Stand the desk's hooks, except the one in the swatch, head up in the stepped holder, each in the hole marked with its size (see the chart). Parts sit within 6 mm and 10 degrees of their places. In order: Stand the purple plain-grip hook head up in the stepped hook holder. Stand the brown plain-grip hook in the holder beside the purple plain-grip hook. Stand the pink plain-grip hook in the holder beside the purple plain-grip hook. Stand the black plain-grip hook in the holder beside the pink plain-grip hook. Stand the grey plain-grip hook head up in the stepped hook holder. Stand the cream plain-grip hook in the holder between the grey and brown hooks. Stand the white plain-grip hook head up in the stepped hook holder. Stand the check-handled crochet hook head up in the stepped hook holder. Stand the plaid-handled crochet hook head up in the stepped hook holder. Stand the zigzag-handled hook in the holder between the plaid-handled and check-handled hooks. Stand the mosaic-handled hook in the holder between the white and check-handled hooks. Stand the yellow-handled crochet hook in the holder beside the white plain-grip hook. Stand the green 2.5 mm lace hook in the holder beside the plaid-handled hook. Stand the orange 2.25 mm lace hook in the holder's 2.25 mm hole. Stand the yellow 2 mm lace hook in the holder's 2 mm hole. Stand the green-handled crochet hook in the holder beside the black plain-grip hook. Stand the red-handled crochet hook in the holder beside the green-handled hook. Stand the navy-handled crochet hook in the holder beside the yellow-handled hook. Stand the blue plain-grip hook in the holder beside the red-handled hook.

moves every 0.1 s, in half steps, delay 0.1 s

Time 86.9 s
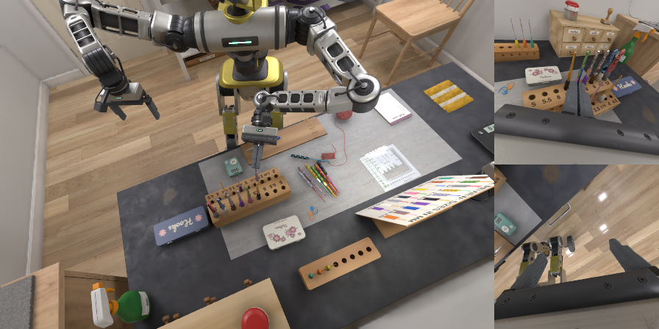C561 R395648385500600500400500507110e360592448 L489668341481535408402498519001e567632375

hold
hold
L500512498
L500526498500502498500
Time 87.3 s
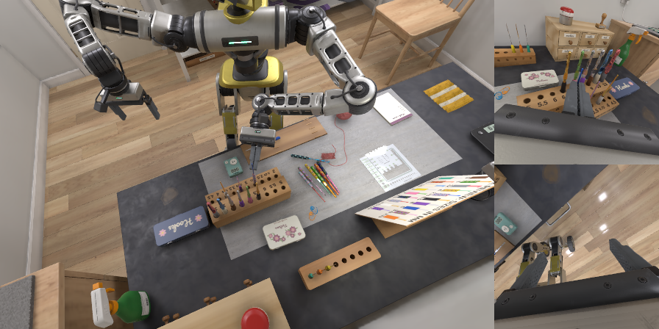C561 R395649385500600500400500507110e359592448 L487669340480531407402499521001e566632375

L500534500
L500532500
L500534500
L500532500e492516502
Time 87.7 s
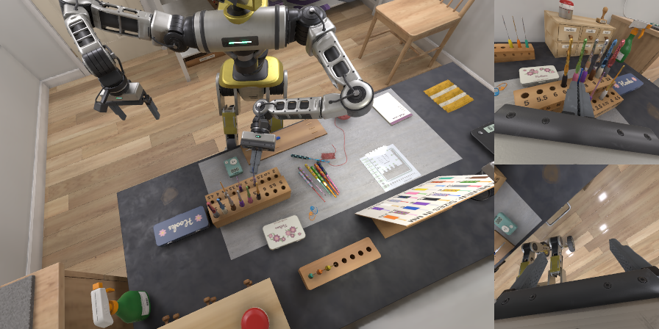C561 R395649385500600500400500507110e359592448 L487675340480531407402500522001e566636376

L500520500e494506499
L500506500
hold
hold
L500502500500500500510
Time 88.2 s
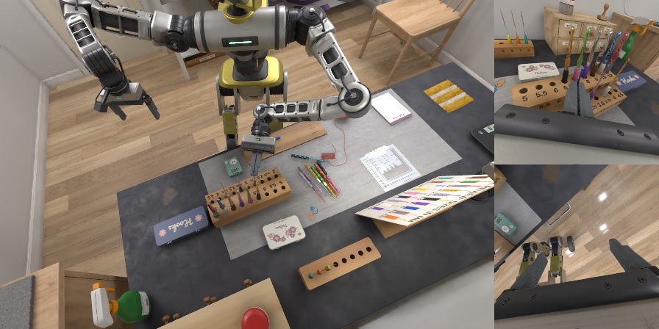C561 R395649385500600500400500507110e359592448 L487679340480531407402500522001e565638376

L500502500500500500508
hold
hold
L502496510
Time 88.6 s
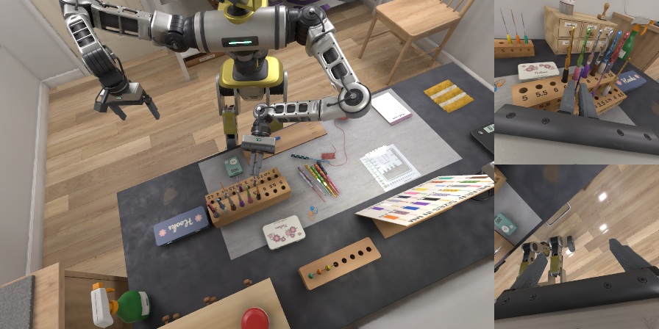C561 R395649385500600500400500507110e360592448 L487679340480531407402500522008e565638376

L506490525502498502500
L518492527515494503500
L536500512536486506500e533480509
L554508496553480508500e553466517
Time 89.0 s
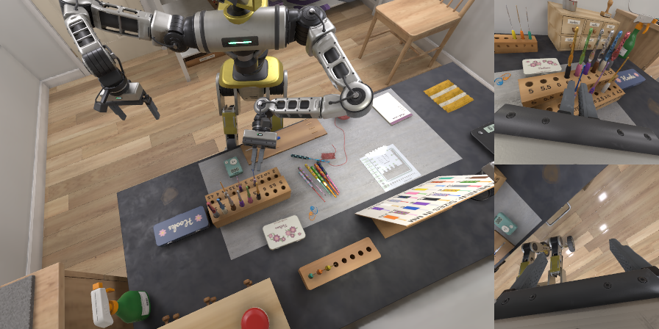C561 R395649385500600500400500507110e359592448 L490678344482538409402497519008e566638376

L569514486560480511500e570462529
L583520479560480511500e579460540
L595524474562478511500
L598528470562478511500
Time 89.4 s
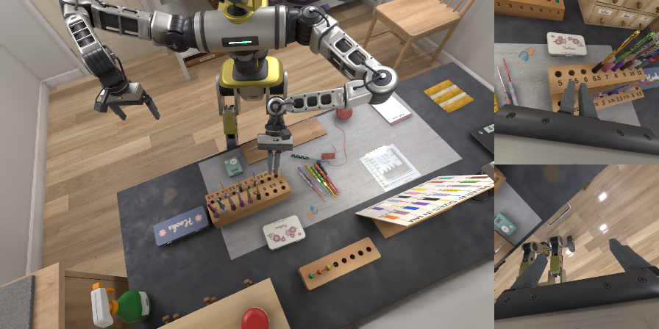C561 R395649385500600500400500507110e359592448 L506681341490572431401486499008e580630382

L599530467562478511500
L599532465562478511500
L599534465562478511500
L591536469562478511500
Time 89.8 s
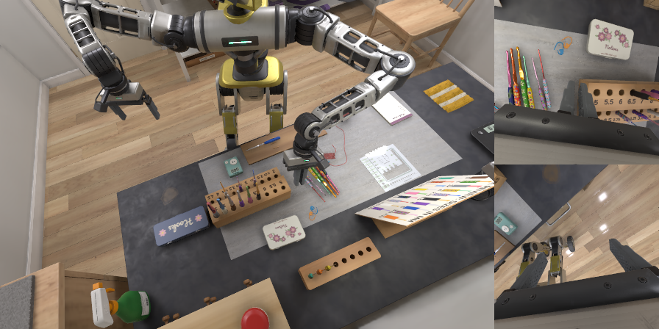C561 R395649385500600500400500507110e359592448 L524687334492593463404484479008e591626390

L582534473560478511500
L565532479558480511500
L550530485556482510500
L533526491549482509500
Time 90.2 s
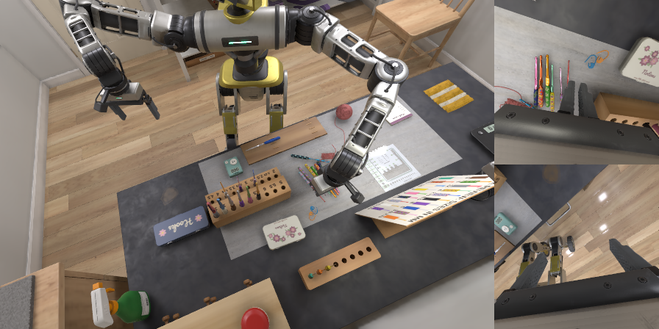C561 R395649385500600500400500507110e359592448 L542694328487599504410490458008e586628387

L520520496541484507500
L510514498530488504500
L504508499515494501500
hold
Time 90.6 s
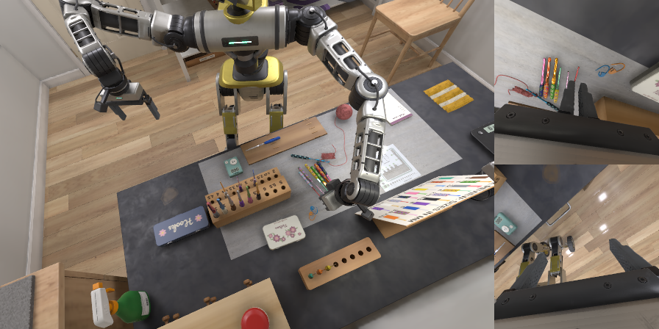C561 R395649385500600500400500507110e359592448 L546698327479592534415500447008e573633378

hold
hold
hold
L494516512e509502502
L487534523e516510509
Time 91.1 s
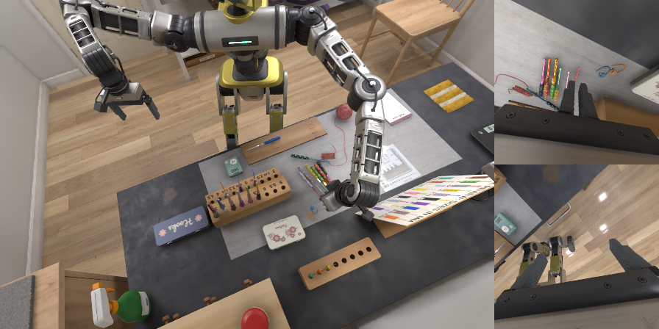C561 R395649385500600500400500507110e359592448 L546698327479592534416500446008e572633378

L482544529e517516511
L483542526e515516513
L489526517
hold
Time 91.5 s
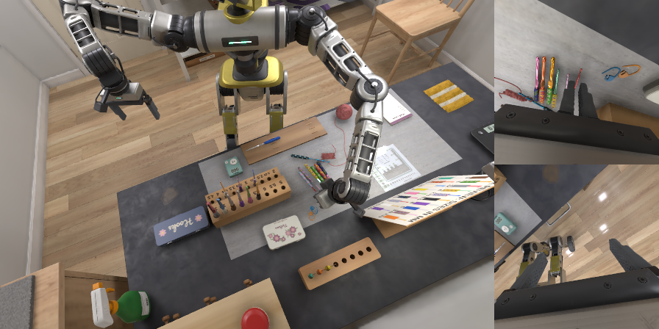C561 R395649385500600500400500507110e359592448 L544705332479592534416501446008e575636380

hold
L500500500500502500491
hold
hold
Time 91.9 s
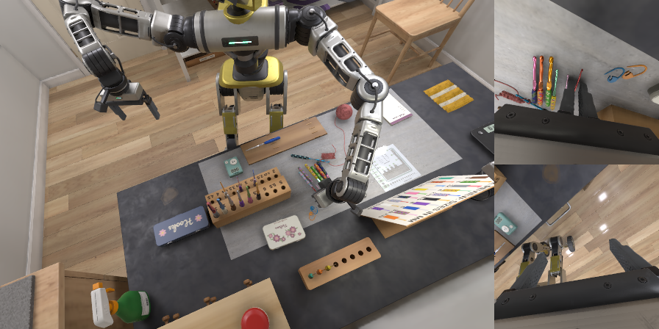C561 R395649385500600500400500507110e359592448 L543708333479592534415500447002e575637380

hold
L500496500
L500476500
L498454500498500500500
L486436503485504497500
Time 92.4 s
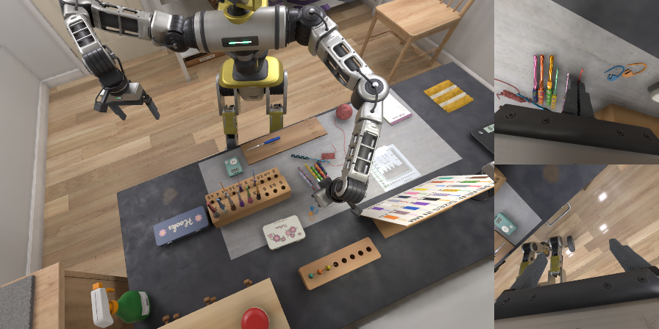C561 R395649385500600500400500507110e359592448 L543706333479592534415500447001e576636380

L471426509470508493500
L452420515458512487500
L437420519452514486500e536448523
L419422523448516487500
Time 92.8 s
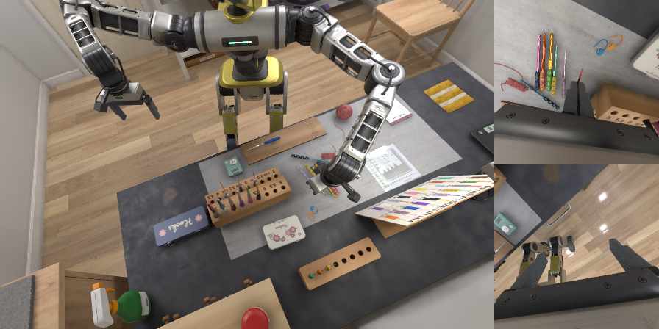C561 R395649385500600500400500507110e359592448 L537691335486598516412495452001e585627385

L409426525448518487500
L401432525449516485500
L397440524449516485500
L394446520445516486500
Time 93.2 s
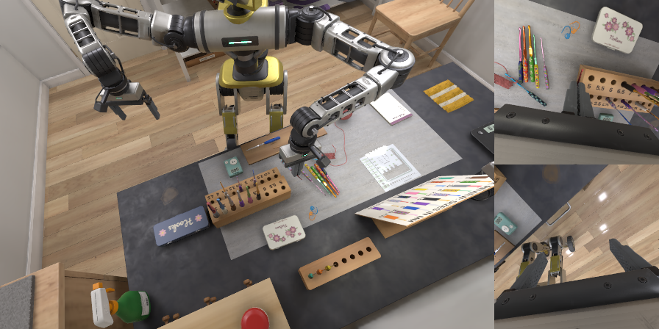C561 R395649385500600500400500507110e360592448 L519675339496598479407489466001e585618385

L393452516443516484500e413466452
L395464509443518484500e399470453
L404476503443518484500e395482460
L421494493443518484500e399498470
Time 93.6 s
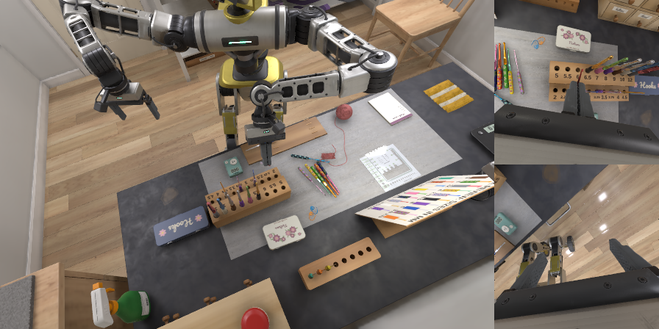C561 R395649385500600500400500507110e360592448 L496665343502581441402489483001e567612375

L435508486441516485500e404510477
L456524477445516486500e425520484
L476530475456514487500
L492522481474508494500
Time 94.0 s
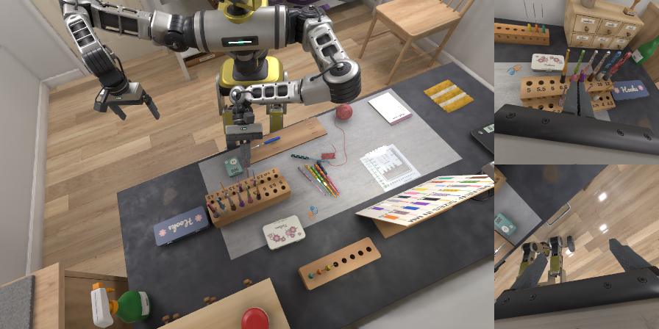C561 R395648385500600500400500507110e359592448 L482666340500550413400497498001e547613370

hold
hold
hold
L500512500
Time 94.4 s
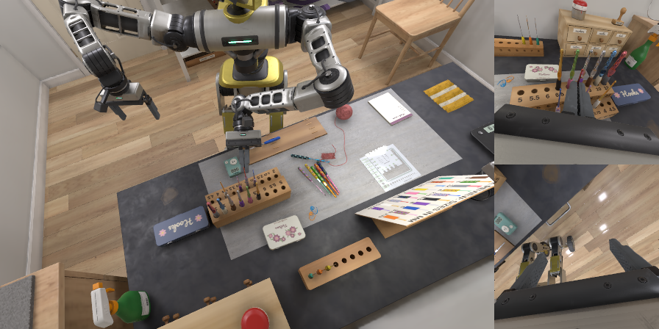C561 R395649385500600500400500507110e359592448 L481669338498540408400500502001e544616369

L498526500502502498500
L498534502
L500534502
L500534500e494520499
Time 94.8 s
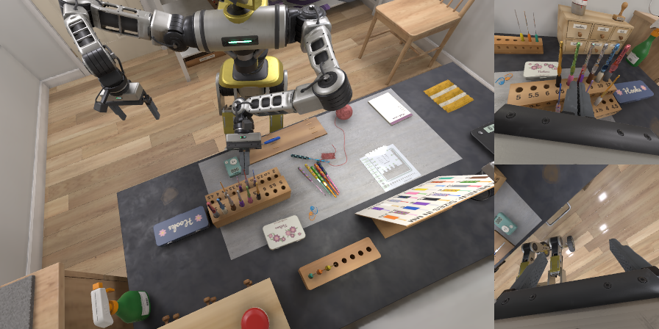C561 R395649385500600500400500507110e359592448 L481673338498540409400501502001e543619369

L500532500e490518500
L500518500e492506500
L500506500e498504500
hold
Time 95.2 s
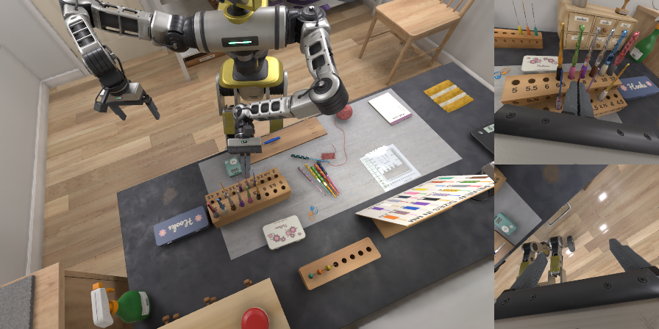C561 R395649385500600500400500507110e360592448 L481679338498540408400501502001e542622369

hold
L500500500500500500510
L500500500500500500508
hold
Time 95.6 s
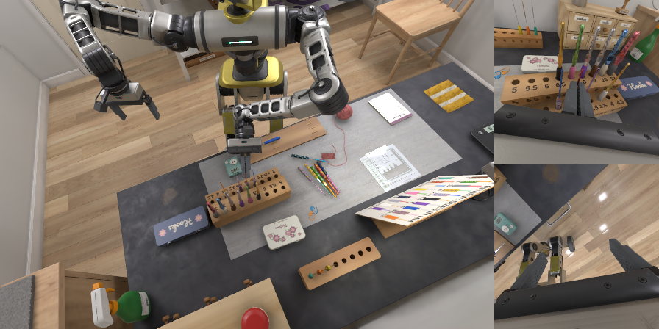C561 R395649385500600500400500507110e359592448 L481679338498540409400501502012e542622369

hold
L500498502
L502492516
L503482530502498502500
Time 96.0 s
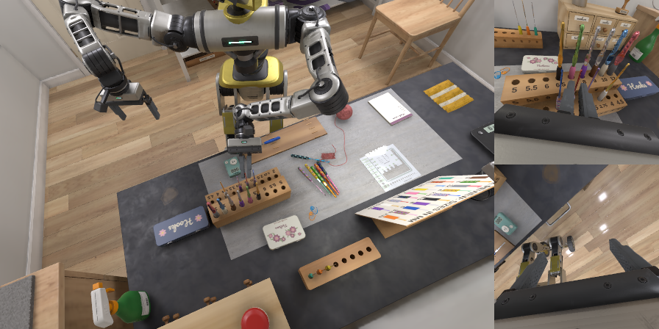C561 R395649385500600500400500507110e359592448 L481679338498540409400501502009e542622369

Re500502500 L510462535520492508500e521474501
L521446530538488512500e548460505
L540446522549484516500e576458511
L560460513553482517500
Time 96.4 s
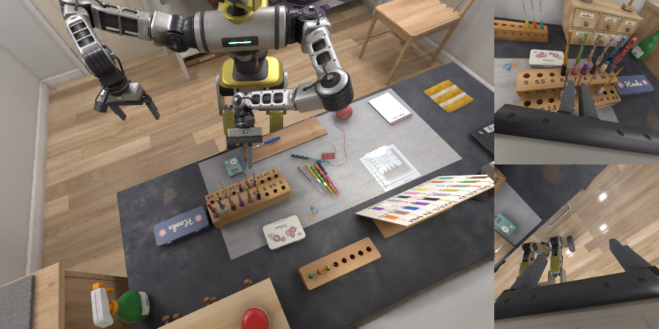C561 R395649385500600500400500507110e359592448 L483672345500553415400496497009e547618370

L579480503555482516500
L593498493555484516500
L603516483553484517500
L608528478551484515500e597512556
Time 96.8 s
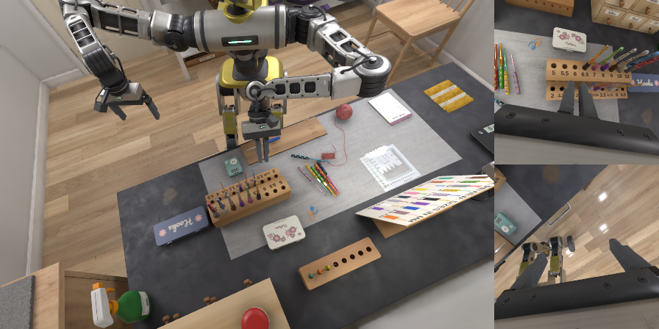C561 R395649385500600500400500507110e359592448 L499667346501581442402488482009e570614376

L605538474548484514500e577514552
L601542473546484514500e559522544
L598550472546486514500e542526531
L596556472546486514500e523524519
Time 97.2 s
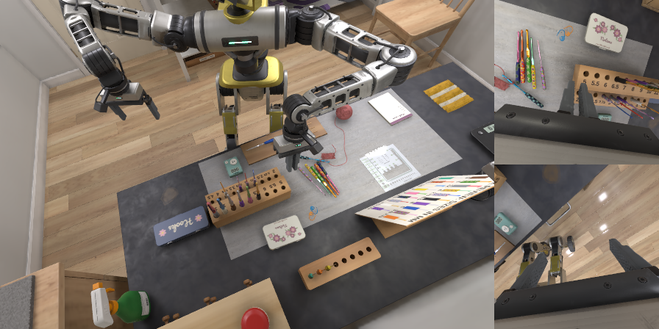C561 R395649385500600500400500507110e359592448 L521674340496597474407487466009e588618387

L590562473546484514500e505528505
L582560473546484514500
L569560478546486514500
L552558484546486512500
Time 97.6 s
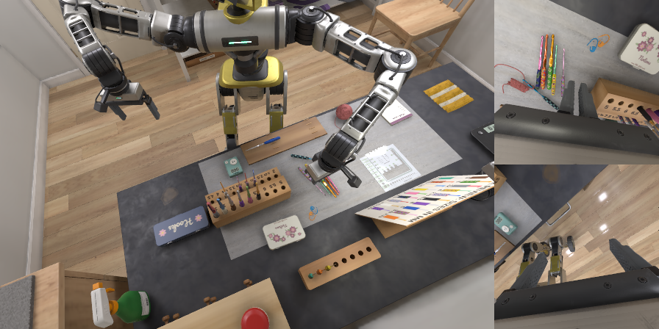C561 R395649385500600500400500507110e359592448 L540686334486599508413492452009e589624389

L531550493537488510500
L516540500526492506500
L507524503513494503500
L502508500504498501500
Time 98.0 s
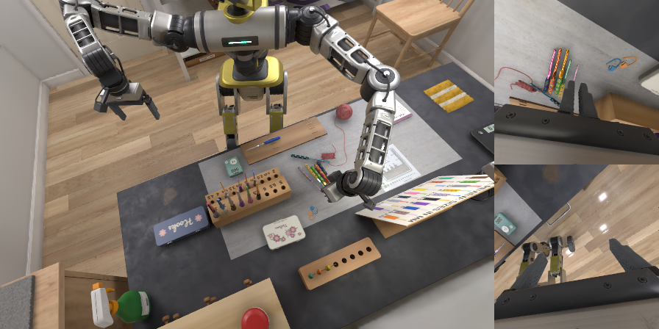C561 R395649385500600500400500507110e359592448 L547696333477592531417499444009e580631382

L502500500
hold
L500502500
L492518510502500502500
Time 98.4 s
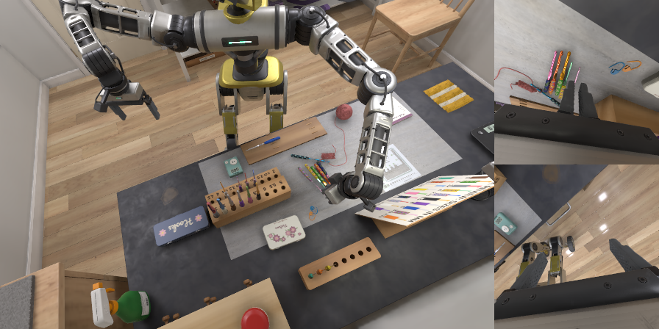C561 R395649385500600500400500507110e359592448 L548698333476591535418500443009e579632382

L484536522507500503500
L481544527505500503500
L483540524
L489526517
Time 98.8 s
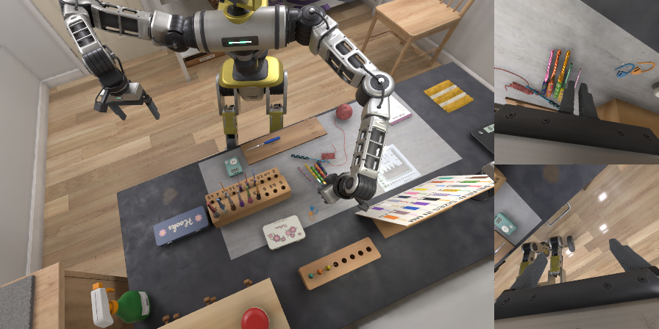C561 R395649385500600500400500507110e359592448 L545704337474589537418500443009e579635383

hold
hold
L502500500500500500491
hold
